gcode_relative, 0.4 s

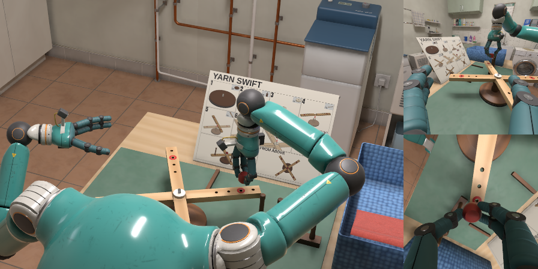R 462 -137 180, -1 0 -100, 79 62 0, 21, tips 0 -19 145, 12 19 146, -12 19 146. L 429 267 231, 43 -90 -7, -90 -43 0, 126, tips 0 75 145, 12 -74 147, -12 -74 147. Base. Camera -822 -457 1225, 78 27 -57, 34 -94 2

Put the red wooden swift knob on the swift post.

T1 G91 G1 X-32.8 Y86.6 Z0.4 A0.0 B-0.1 C7.9 S6.2
